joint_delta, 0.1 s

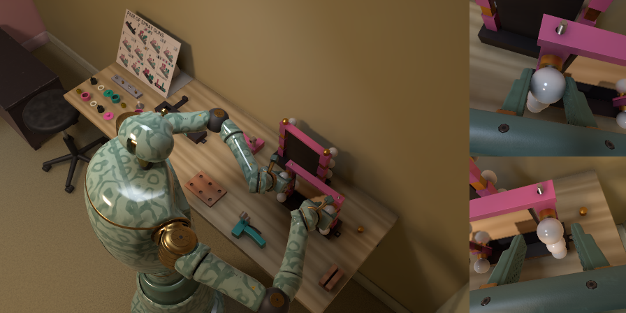R joints 76 57 -80 107 65 -54 -126, 589 -225 252, 69 29 -67, 39 -92 0, 56. L joints 84 0 -98 87 78 -124 -25, 532 -12 209, 68 29 -67, 39 -92 0, 38. Torso joints 368. Base. Camera 27 -815 1641, 21 55 -81, 92 -40 -3

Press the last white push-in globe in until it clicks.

R500499500500500499501500 L500500497509502488513490 B500500500
